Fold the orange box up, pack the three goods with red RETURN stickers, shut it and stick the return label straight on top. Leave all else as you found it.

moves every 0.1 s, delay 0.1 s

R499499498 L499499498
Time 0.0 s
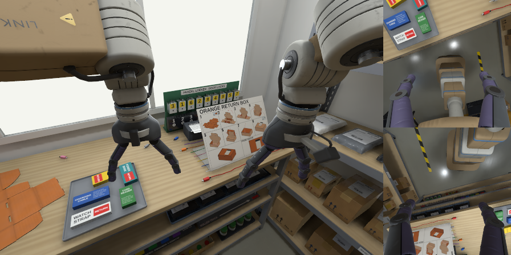C530 R540566315500600500401500484126t500426646i500574647e586488284 L468568321500600500599500516126t500575646i500426647e437495273 E490530

E509501
E531503
R499498499 E564507
E597510
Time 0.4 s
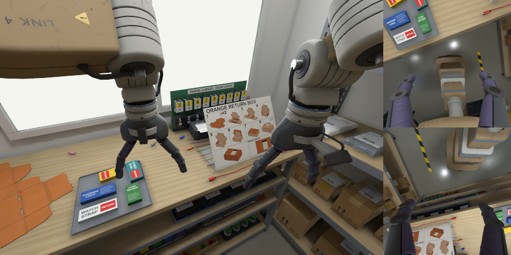C531 R545566312500600500400500491126t500426646i500574647e589488277 L475568323500600500600500509126t500575646i500426647e440495277 E494531

E624513
E639515
E641515
E630514
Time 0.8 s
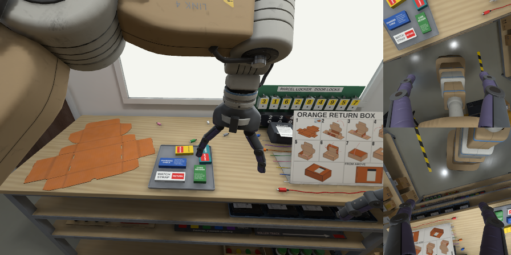C534 R581565276500600500409500542126t500426646i500574647e601486224 L525567321500600500591500458126t500575646i500426647e472494298 E524534

E607512
E572508
hold
hold
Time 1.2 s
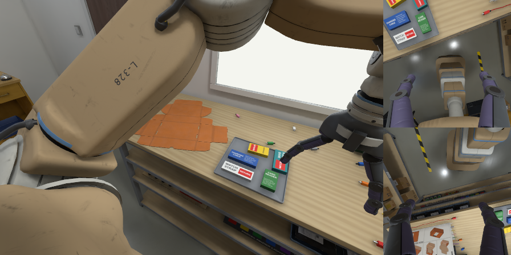C536 R593564235500600500436500577126t500426646i500574647e589485179 L561566300500600500564500423126t500575646i500426647e504493301 E550537

hold
hold
hold
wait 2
R498496500e507504503 L498496500
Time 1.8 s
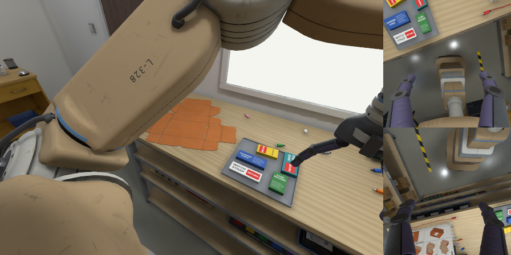C537 R593564232500600500438500579126t500426646i500574647e587485176 L564566297500600500561500421126t500575646i500426647e506493301 E552537

R498490500e518509506 L498490500e498488498
R498482500e519504507 L498482500e496479497
R498479500e510491505 L498479500e497476497
R498482500e502485504 L497482500e498479497
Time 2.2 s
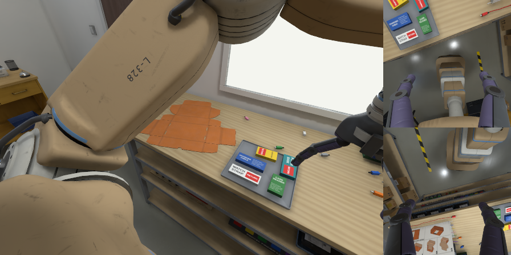C537 R593563232500600501438499579126t500426646i500574647e593492178 L564566297500600500561500421126t500575646i500426647e505492300 E552537

R498488500e500489503 L497487500e498485497
Re500497502 L498495501e499494498
hold
hold
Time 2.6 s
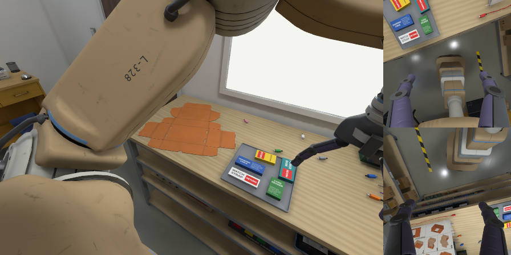C537 R593564232500600500438500579126t500426646i500574647e594492178 L564566298500600500562500421126t500575646i500426647e504489299 E552537

hold
hold
B500501500
R498498500 B501506502
B502513504
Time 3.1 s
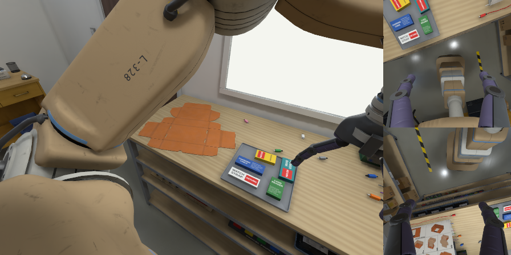C537 R593564232500600500438500579126t500426646i500574647e594492178 L564566298500600500561500421126t500575646i500426647e504489299 E552537

B503521506
B505528509
B506535511
B506542512
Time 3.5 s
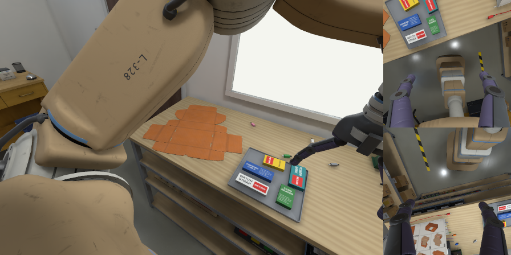C537 R593564233500600500438500579126t500426646i500574647e594491177 L564566298500600500561500421126t500575646i500426647e504489299 E552537

B507548514
B508553516
B508556518
B509561519
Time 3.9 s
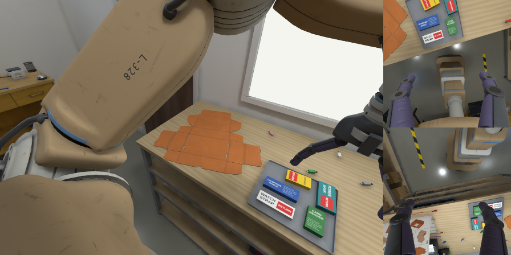C537 R593564232500600500438500579126t500426646i500574647e595491175 L564566298500600500561500421126t500575646i500426647e505489297 E552537

B510565520
B510566520
B509568521
B510571522
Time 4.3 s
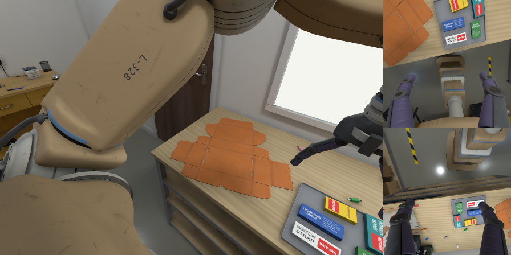C537 R593564232500600500438500579126t500426646i500574647e595491174 L564566298500600500561500421126t500575646i500426647e506489296 E552537

B510571521
B510569521
B510569521
B509565520
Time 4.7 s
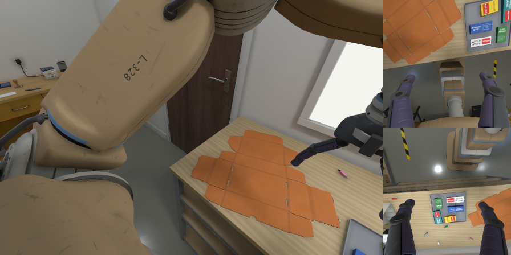C537 R593564232500600500438500579126t500426646i500574647e595492174 L564566298500600500561500421126t500575646i500426647e506489296 E552537

B509563519
B509560518
B508555517
B507550516
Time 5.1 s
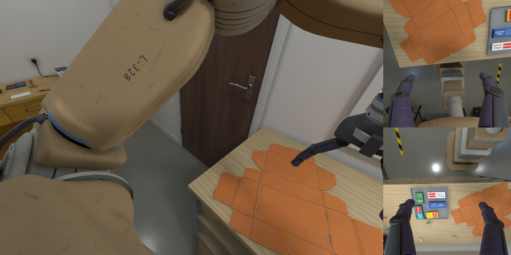C537 R593564232500600500438500579126t500426646i500574647e595492174 L564566297500600500561500421126t500575646i500426647e506489296 E552537

B507546514
B506538511
B505531509
B504525508
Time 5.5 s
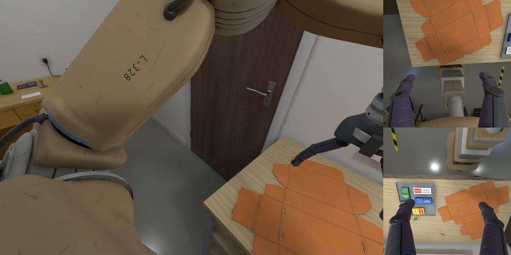C537 R593564232500600500438500579126t500426646i500574647e595491175 L564566297500600500561500421126t500575646i500426647e505489297 E552537

B503518506
B501510503
hold
hold
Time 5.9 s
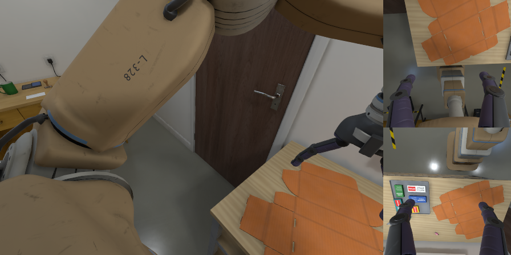C537 R593564232500600500438500579126t500426646i500574647e594491177 L564566297500600500561500421126t500575646i500426647e504489298 E552537

hold
hold
hold
hold
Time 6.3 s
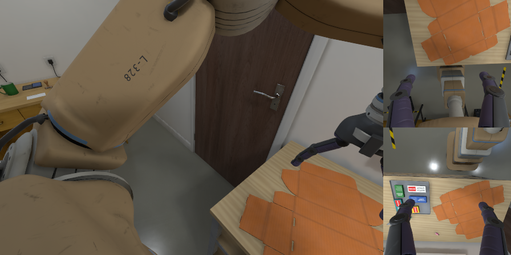C537 R593564232500600500438500579126t500426646i500574647e594492178 L564566298500600500561500421126t500575646i500426647e504489299 E552537

hold
hold
hold
E489505
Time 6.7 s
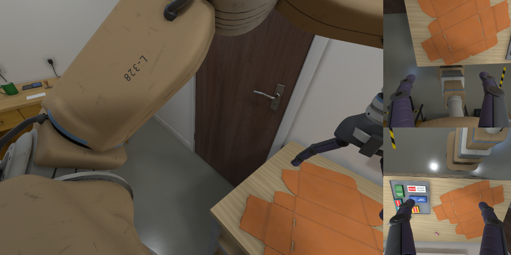C537 R593564232500600500438500579126t500426646i500574647e594492178 L564566298500600500561500421126t500575646i500426647e504489299 E552537

E464515
E430529
E399543
E377552
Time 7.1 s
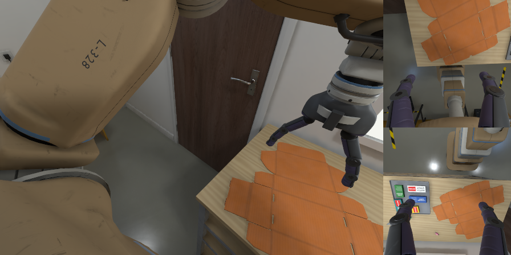C541 R591562251500600500425500566126t500426646i500574647e601490198 L550564310500600500575500434126t500575646i500426647e491488301 E541541

E370555
E377552
E398543
E433528
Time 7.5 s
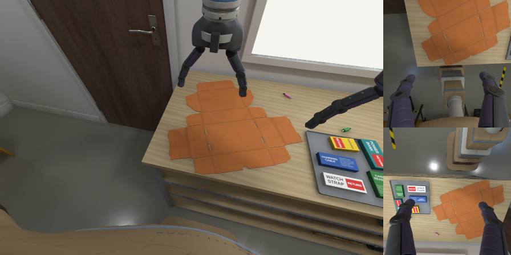C554 R566558301500600500402500518126t500426646i500574647e602486262 L501560331500600500598500482126t500575646i500426647e455484292 E510554

hold
hold
hold
hold
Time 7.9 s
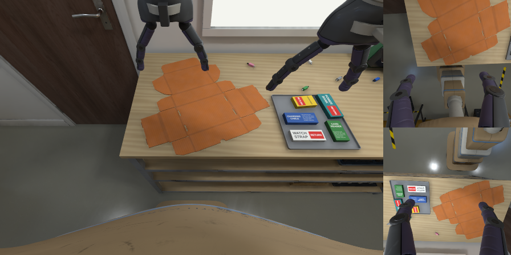C558 R554557314500600500400500501126t500426646i500574647e596485281 L484559332500600500600500499126t500575646i500426647e445482286 E500558

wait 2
R496503506501498504500t500502500i500498500e502502501 L497503501499495498500t500498500i500502500
R491509515502495508500t500512500i500488500e506507503 L496508504498489495500t500488500i500512500
R486516529504492514500e513521510 L494514508497480490500t500488500i500512500
R481522541507490520500t500510499i500490499e519532514 L492520511496472487500t500490500i500511500
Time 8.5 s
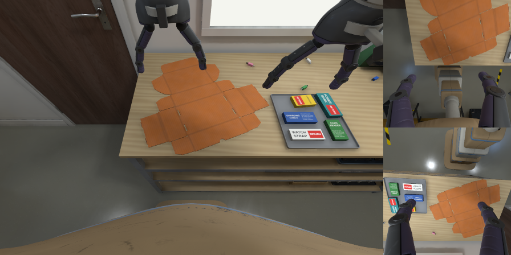C558 R552559318494600501400494497122t500430647i500569647e597486282 L483561333503600498600497507122t500570646i500431647e442484288 E500558

R479526548510492524500t500507499i500490499 L490522513494468486500t500499501i500504501
R480528551512494525500t500506500i500489500 L491522512493466485500t500488502i500522502
R482529553514498525500t500505500i500495500 L491522510492465485500t500500499i500502499
R483528553515502523500t500506500i500496500 L491521510491466486500t500501498
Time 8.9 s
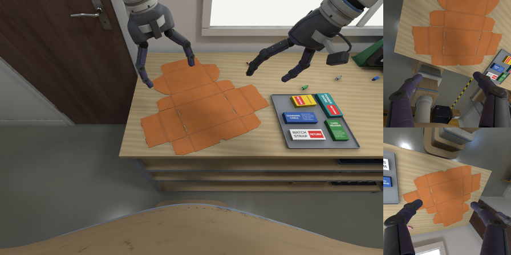C558 R543570338462592510408464482095t500443646i500554646e605501287 L481570339525597496583480552098t500559648i500445648e424494298 E500558

R486528553516506521500t500499501i500493500 L491520510490466486500t500503498i500491498
R489529553517509519500t500511501i500474498 L491520510489466486500
R493530553517514517500t500503500i500500501e498545508 L490520510488466487500t500499500
R496531553516517514500i500507500 L490519510487467487500
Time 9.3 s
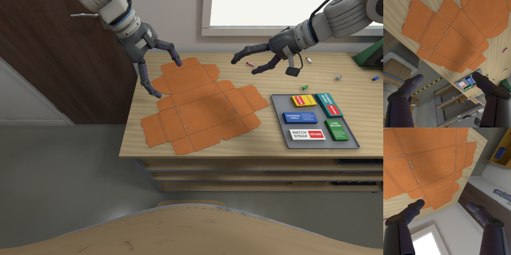C558 R536583362438572532422442477079t500448647i500543646e609522292 L478580344546589501541478589099t500559646i500443647e406509303 E500558

R499534553516521511500 L490518510487466487500
R503535551516523508500 L490518510486467487500
R506535547514525504500 L489518509486468487500
R508535542512526501500i500501500 L488517509486467487500e479527492
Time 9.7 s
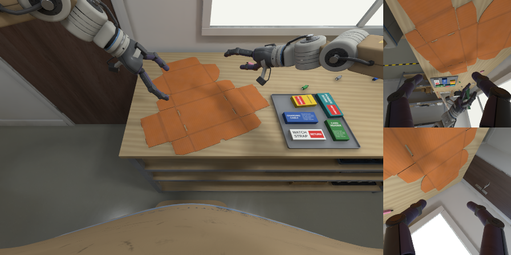C559 R536597387441551563426434484083t500449646i500549647e604541296 L474588349559580510489496599100t500559646i500442646e394523302 E500558

R508529532509522499500 L487517509485467487500
R506519521506516499500 L487517509485467487500
R504510510504509499500 L487518509485467488500
R501503502 L487516509486467487500
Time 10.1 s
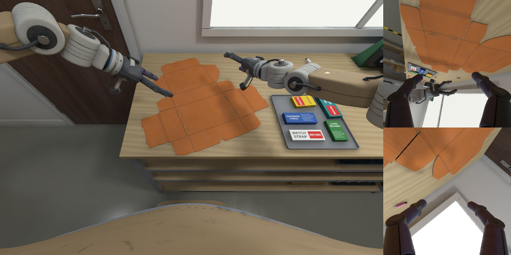C559 R541611402463542583424435499084t500449646i500550647e591555299 L469597354565572525444523580100t500559646i500442646e385536297 E500558

R500499499 L487516509486467487500
L485516509486467487500
L485515508487469487500
L486513506488471488500
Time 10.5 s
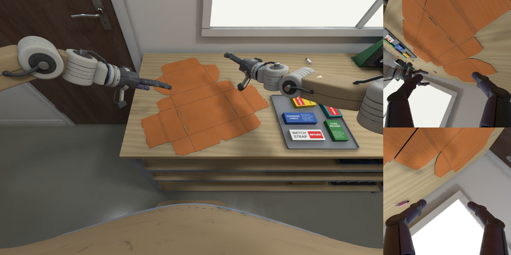C558 R541612403466541585423436500084t500449646i500550647e590557299 L463605360562567541421550537100t500559646i500442646e380547292 E500558

L489511504491478491500e498510496
L493506502495486494500
L497502501498493497500
hold
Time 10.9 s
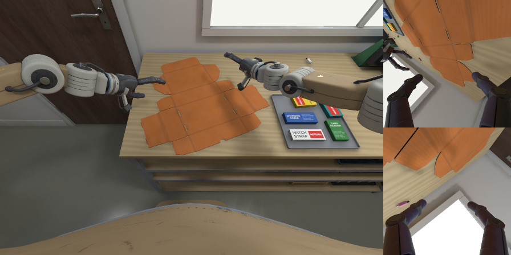C558 R541611403466541585423436500084t500449646i500550647e590557299 L458609362555565552423564502100t500559646i500442646e378551289 E500558

hold
hold
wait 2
R500497497 L501497498
L501496497
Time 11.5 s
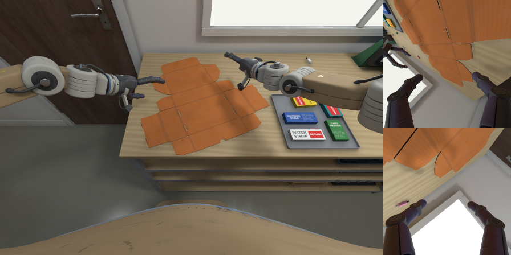C558 R541611403466541585423436500084t500449646i500550647e590557299 L458610363555565553423564500100t500559646i500442646e378551289 E500558

R501497498 L500497498
hold
hold
R501504497499500500500 L501505497
R501512495 L502513496
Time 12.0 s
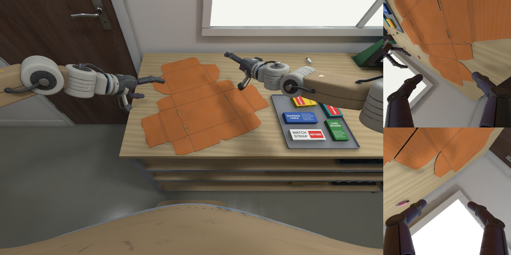C558 R541611403466541585423436500084t500449646i500550647e591556299 L458609362555565553423564501100t500559646i500442646e378551289 E500558

R501522492498499500500 L503523495
R501530489497498500500 L504530493500501500500
R501531490497498500500 L503532493
R501527492498499500500 L502528493
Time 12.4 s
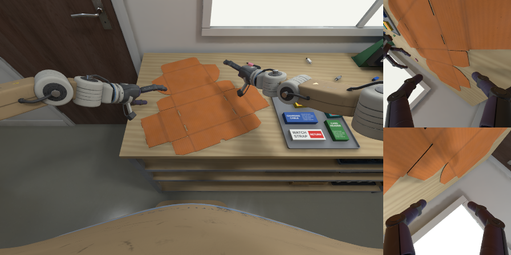C558 R541621400465544583423436501084t500449646i500550647e588561298 L459619361555565552424564501100t500559646i500442646e380557288 E500558

R500519492 L503520493
R499513491 L503513491
R495506486499499500500 L501505489500500500500
R492502479497498500500e511495499 L497502487499501500500
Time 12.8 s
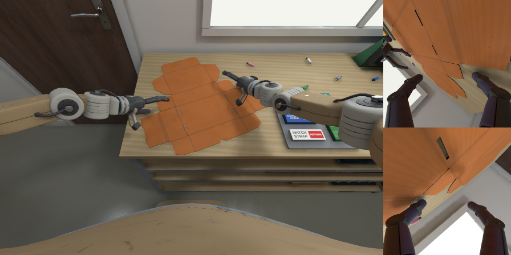C558 R541630397464545582423436501084t500450646i500550647e585567296 L460629358556565552424564501099t500558646i500442646e381562287 E500558

R491501471495496501500e518490499 L491502486498501500500
R490500466494495501500t500496500 L486501487498502500500t500504500
R490500464492494500500 L484500487497502500500
R491500463491493500500t500495500 L483500487497502500500t500507499
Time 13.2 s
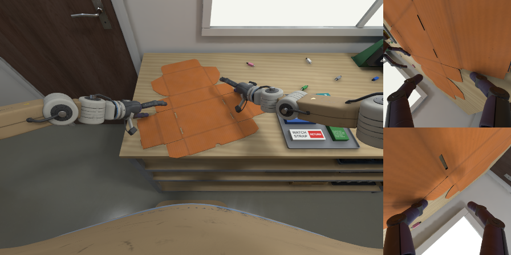C558 R537631387460549578423436501081t500452646i500550647e593563295 L457629353556566550424564502096t500555646i500442646e378561284 E500558

R493500462491493501500t500494499 L484500486497502500500e490491495
R494500462492493501500 L485501486497502500500t500508499e491492495
R495500461491493501500t500494499 L487501487497502500500t500508499
R496500462491493501500t500494500 L490501486497502500500t500509499
